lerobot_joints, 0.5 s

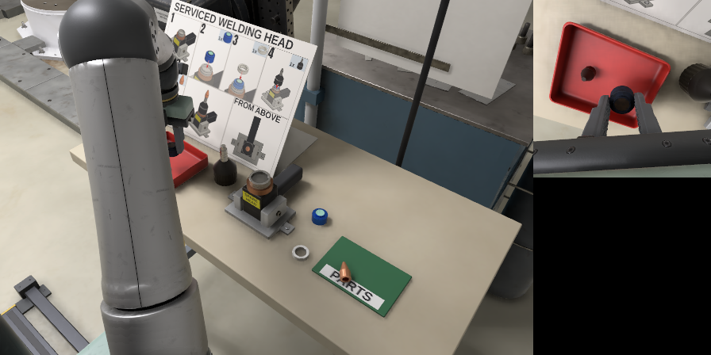R joints -54 32 -6 92 4 56 21, 399 422 71, 0 0 -100, 44 -90 0, 30. Torso joints 410. Camera -49 -219 674, 57 47 -68, 64 -77 0
{"j1.pos": -53.5, "j2.pos": 32.3, "j3.pos": -5.5, "j4.pos": 91.5, "j5.pos": 3.6, "j6.pos": 56.5, "j7.pos": 21.0, "grip.pos": 28, "t1.pos": 410.4}

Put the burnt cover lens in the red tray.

{"j1.pos": -53.3, "j2.pos": 33.9, "j3.pos": -5.2, "j4.pos": 92.9, "j5.pos": 3.8, "j6.pos": 53.4, "j7.pos": 20.9, "grip.pos": 0, "t1.pos": 410.4}
